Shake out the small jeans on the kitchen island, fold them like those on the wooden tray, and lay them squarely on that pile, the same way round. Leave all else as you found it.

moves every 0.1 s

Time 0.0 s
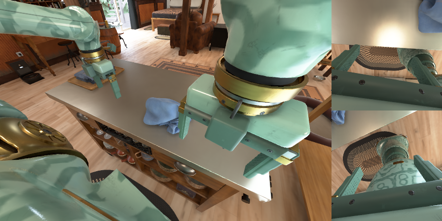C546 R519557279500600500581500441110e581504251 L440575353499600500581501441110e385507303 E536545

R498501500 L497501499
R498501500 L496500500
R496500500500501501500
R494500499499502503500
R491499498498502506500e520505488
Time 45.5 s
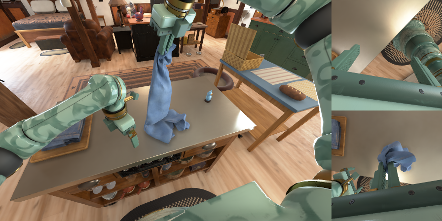C546 R497543360474590534579500561007e578517321 L462606318499600500572500430110e406572279 E483546

L530501516500506499500
L514501508
hold
L498501499501500500500
L499501499
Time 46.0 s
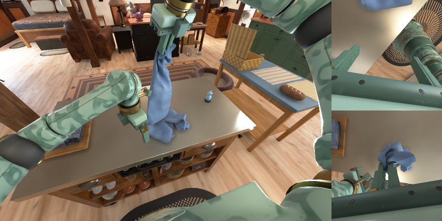C546 R497543360474590534579500561007e578517321 L470605322500600499568500427110e414572283 E483546

hold
hold
hold
hold
R500488500505500504500 L496502500504500495500
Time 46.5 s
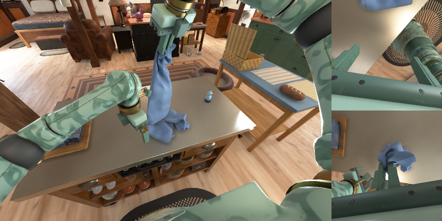C546 R497543360474590534579500561007e578517321 L470605322500600500568500427110e414572283 E483546

R500476500511500508500 L493503501507501491500
R500470499514500510500 L491503500508501490500
R499470499514500511500 L490502500509501490500
R500470500513500511500 L491502501509501490500e491526478
R500471500513500510500 L491503501508501490500
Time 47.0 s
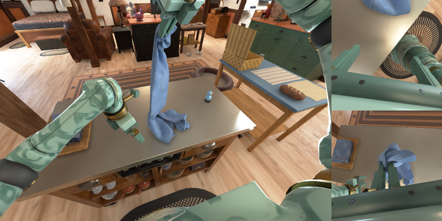C546 R497529360460575552579500561007e585517319 L466606322517598514567499425110e407585272 E483546

R500469500514500510500 L491503501508501490500
R500469499514500510500 L490502500509501490500
R500469499513500510500 L490502500509501490500
R501469499513500511500 L491502500508501490500
R501469499513500511500 L491502501508501490500
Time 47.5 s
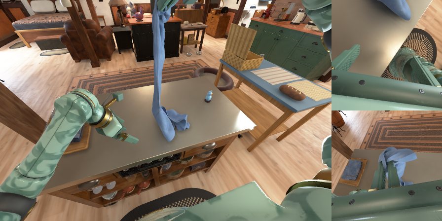C546 R497514361449555566579500561007e590517317 L461607323533591527565499424110e405598259 E483546

R501470499514500510500 L491502501509501490500e502519476
R501469498514500510500 L490502500509501490500e504519476
R501469498513500510500 L490502500508501490500
R501469498513500511500 L490501500508501490500
R501469498514500511500 L490501500509500490500
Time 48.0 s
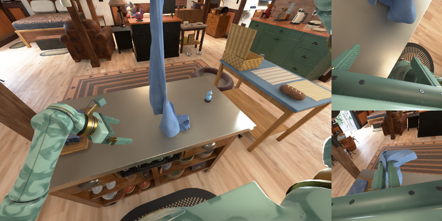C546 R497495360441525577579500561007e593519316 L455607323551577539563499422110e407608246 E483546

R501469498514500510500 L490501500509500490500
R502468497514500510500 L490501500509501490500
R502468497514500511500 L490501500508501490500
R502471497513500510500 L491501499508501491500
R501482498508499506500 L494501500505500494500
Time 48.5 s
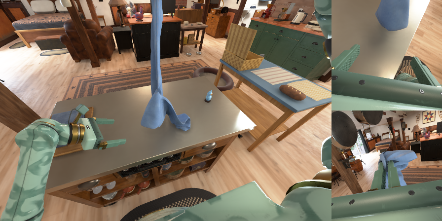C546 R498479359439495579579500561007e593521317 L450607323563560549561500421110e410614234 E483546

Le504502498
R500499500501500501500
hold
R500501499
L500501499
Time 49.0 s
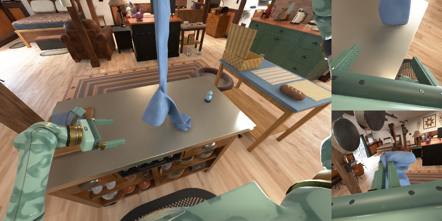C546 R498477359439492579579500561007e593522317 L449607323565558550562500421110e412614233 E483546

hold
hold
hold
hold
hold
